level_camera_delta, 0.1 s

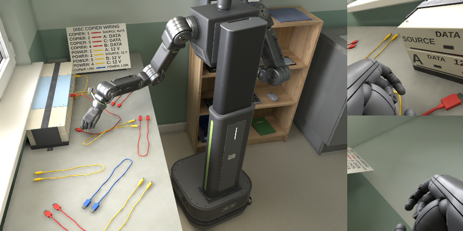R 193 847 1678, -61 49 62, -52 -84 15, 12, tips 14 22 90, 14 57 91, 5 36 62, -8 33 56, -18 33 50. L -401 933 1109, -32 94 14, 39 0 92, 13, tips 14 -22 91, 14 -57 92, 5 -36 63, -9 -34 56, -18 -33 50. Base. Camera 1783, 0 62 79, 100 -1 0

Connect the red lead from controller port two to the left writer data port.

R500500500500500500501t500500500i500500499m500500500r500500500l500500500 L500500501500502500501t500500500i500500500m500499500r500500500l501500499
